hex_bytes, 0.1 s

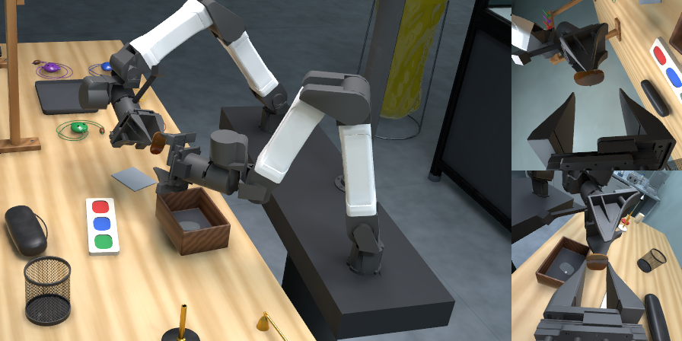R -117 808 1492, 44 38 -81, -78 -28 -56, 33. L -99 810 1450, -88 4 47, -11 95 -30, 72. Camera 994, 6 50 87, 99 -12 0

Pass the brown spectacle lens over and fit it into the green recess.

80080080080080080094B7FC7F580380A7F88051CD
